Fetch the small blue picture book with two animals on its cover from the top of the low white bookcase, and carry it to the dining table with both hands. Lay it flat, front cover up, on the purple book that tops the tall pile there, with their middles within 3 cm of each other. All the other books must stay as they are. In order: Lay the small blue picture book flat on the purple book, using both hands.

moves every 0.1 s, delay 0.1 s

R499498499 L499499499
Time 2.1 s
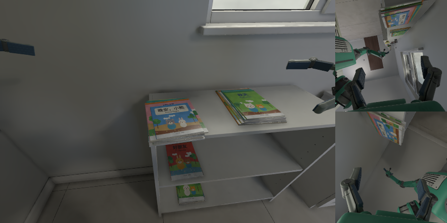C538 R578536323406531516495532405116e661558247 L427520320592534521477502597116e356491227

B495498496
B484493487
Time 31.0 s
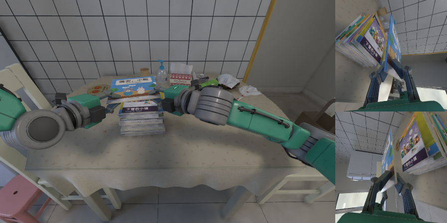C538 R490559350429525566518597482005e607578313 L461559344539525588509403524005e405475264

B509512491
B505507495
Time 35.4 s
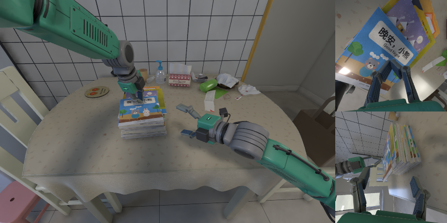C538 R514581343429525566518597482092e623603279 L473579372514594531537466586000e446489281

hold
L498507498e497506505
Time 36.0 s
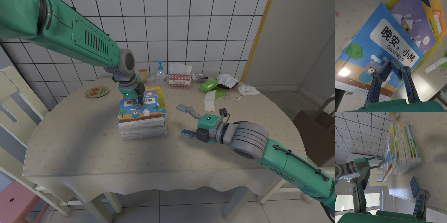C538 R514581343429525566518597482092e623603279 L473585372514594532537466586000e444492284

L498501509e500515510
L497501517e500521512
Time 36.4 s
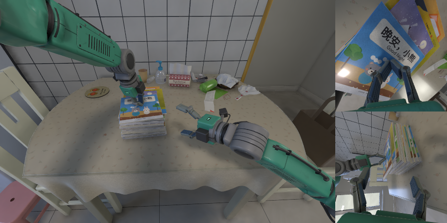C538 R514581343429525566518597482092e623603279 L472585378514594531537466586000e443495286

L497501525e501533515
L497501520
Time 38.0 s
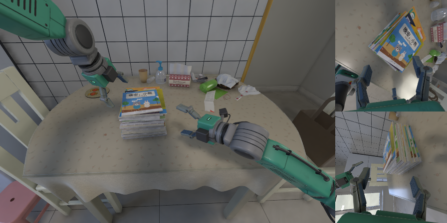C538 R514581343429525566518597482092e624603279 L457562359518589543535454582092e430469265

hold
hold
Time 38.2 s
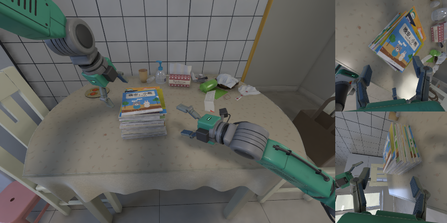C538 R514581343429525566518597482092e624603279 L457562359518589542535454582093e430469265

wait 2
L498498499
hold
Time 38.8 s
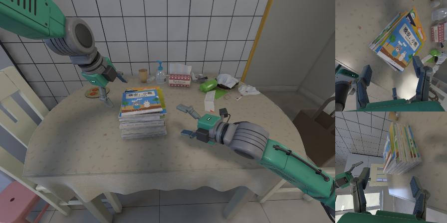C538 R514581343429525566518597482092e624603279 L457562359518589542535454582092e430469265

hold
hold
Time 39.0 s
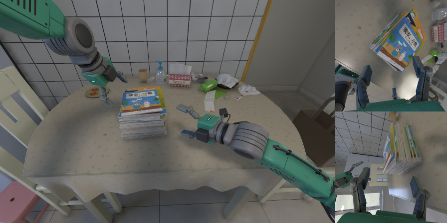C538 R514581343429525566518597482092e624603279 L457562359518589542535454582092e430469265

hold
hold
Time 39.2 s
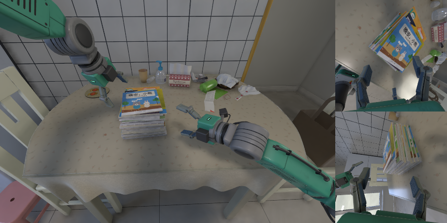C538 R514581343429525566518597482092e623603279 L457562359518589542535454582092e430469265

hold
hold
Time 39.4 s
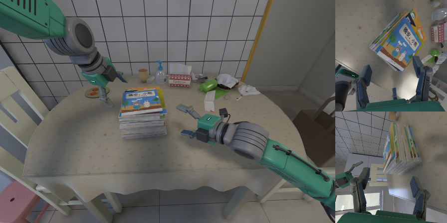C538 R514581343429525566518597482092e623603279 L457562359518589542535454582092e430469265

done
